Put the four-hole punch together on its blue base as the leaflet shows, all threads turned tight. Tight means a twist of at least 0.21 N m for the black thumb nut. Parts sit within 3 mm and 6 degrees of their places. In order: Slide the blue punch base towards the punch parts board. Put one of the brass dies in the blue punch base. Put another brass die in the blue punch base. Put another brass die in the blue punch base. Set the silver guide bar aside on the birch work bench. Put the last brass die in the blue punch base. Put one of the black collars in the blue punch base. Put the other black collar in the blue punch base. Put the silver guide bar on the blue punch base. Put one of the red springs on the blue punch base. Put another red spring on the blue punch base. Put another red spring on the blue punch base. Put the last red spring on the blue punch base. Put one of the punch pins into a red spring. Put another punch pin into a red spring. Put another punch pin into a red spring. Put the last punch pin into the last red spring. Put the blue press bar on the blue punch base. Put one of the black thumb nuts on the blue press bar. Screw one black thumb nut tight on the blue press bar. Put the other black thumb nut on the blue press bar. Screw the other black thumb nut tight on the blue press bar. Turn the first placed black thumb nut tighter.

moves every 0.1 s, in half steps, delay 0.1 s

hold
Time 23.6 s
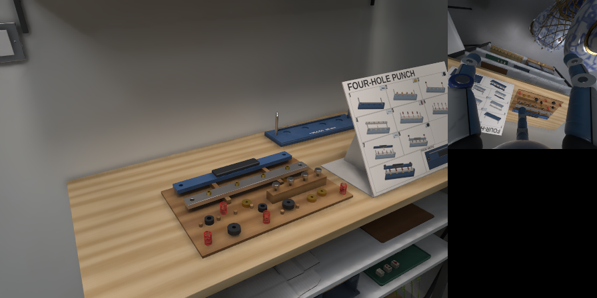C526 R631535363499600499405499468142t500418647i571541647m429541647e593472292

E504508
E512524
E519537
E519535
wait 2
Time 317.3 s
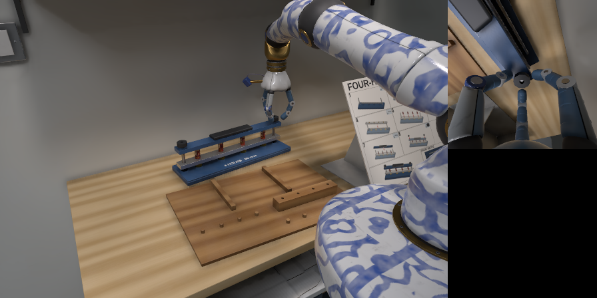C526 R539593498500600500542500591039t500473646i524513646m476513647e548516419

R500500500500400500500
R500498500500402500500
R500498500500402500500
R498498499500402500500
R498498499501402498500
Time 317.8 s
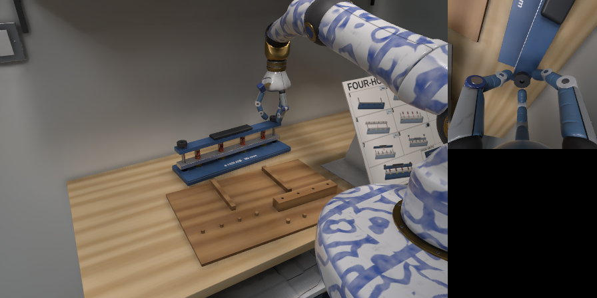C526 R539593498500600500452500588039t500473646i524514646m476513647e551515420

R500500500503400499500
R500500500500402500500
R500500500500402500500e506502502
R500500500500402500500
R499498497501402498500
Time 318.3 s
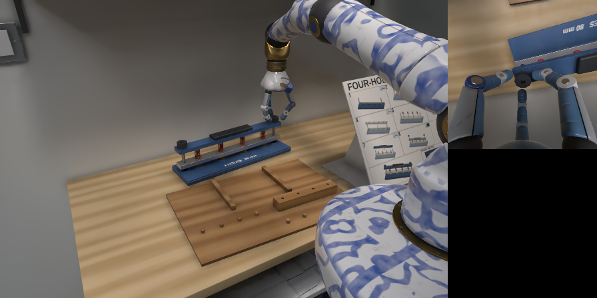C526 R539593498500600500403500523039t500473646i524514646m476513647e554514420

R501498498501402498500
R501500498500402500500
R500500500500400500500
R498498499500400500500
R501498498502402501500
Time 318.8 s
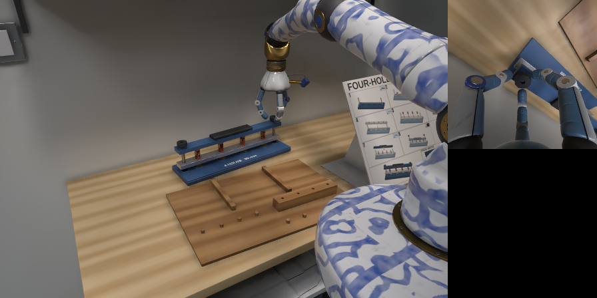C526 R538593498500600500430500428039t500473646i524514646m476513647e556513421

R501500498502402501500
R501500498501408498500
R500500500501444498500
R500500500500480500500
hold
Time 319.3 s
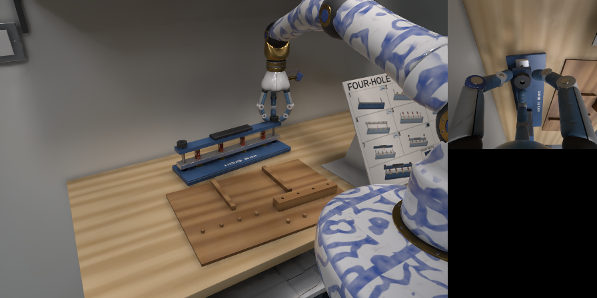C526 R538593498500600500493500400039t500473646i524514646m476513647e559512421

hold
Rt500502500i498499500m503499500
Rt500507500i496498500m505498500
Rt500509500
Rt500504500i496498500m505497500
Rt500504500i496498500m504497500
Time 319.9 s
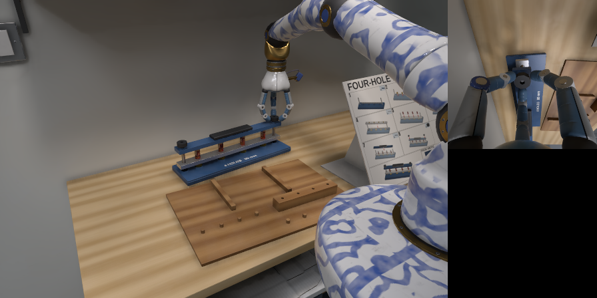C526 R538593498500600500495500400030t500478646i521512646m480512647e559512421

Rt500499500i496498500m501499500
Rt500502499i497498499m504498498
Rt500507497i492495496m510494495
Rt500512495i487493493m515491492
Rt500512495i487492493m515491492
R500498500500508500500
R500498500500542500500
R500498500500578500500
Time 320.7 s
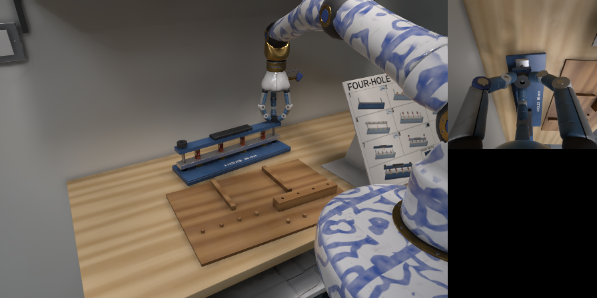C526 R538593498500600500492500400024t500481646i517510646m483510646e559512421

R500498500500596500500t500512495i486492493m515490492e482502497
R500498500499598502500t500514494i483491491m517489491
R499498502500598500500t500516493i481490490m518487489
R502498501500600500500t500517492i480490489m519487489
R500498500499600502500t500516492m519487488
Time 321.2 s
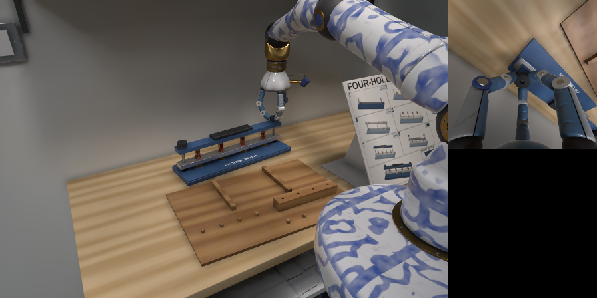C526 R538593498500600500421500439023t500481646i518510646m484510646e556513421

R500498500499598502500i480489488
R499498502500598500500
R499498502500598500500
R500498500499598502500
R502498501499598502500
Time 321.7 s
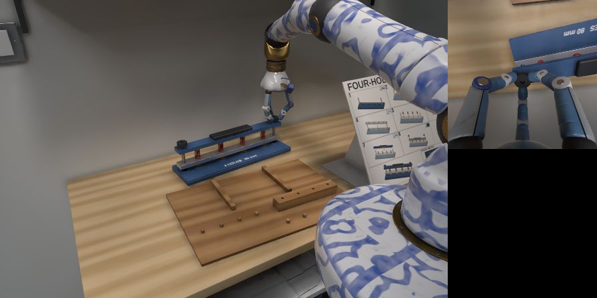C526 R539593498500600500404500528023t500481646i518509646m484510646e553513420

R502498501500598500500
R500498500500600500500m518486489
R500498500499600502500e486506497
R499498502499600502500
R501498503500598500500
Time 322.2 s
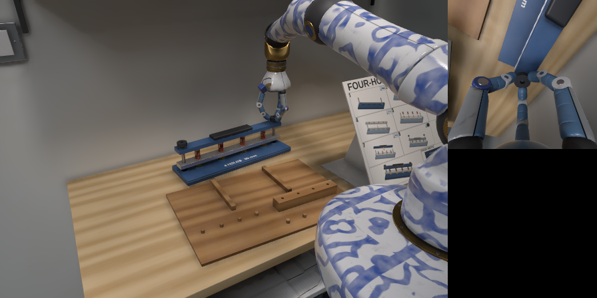C526 R539593498500600500465500594023t500481646i517509646m484510646e551515419

R502498501500598500500
R502498501500600500500i481491489
R500498500500598500500
R500498500502598501500
R502498501502592501500t500513494i486492492m514490492
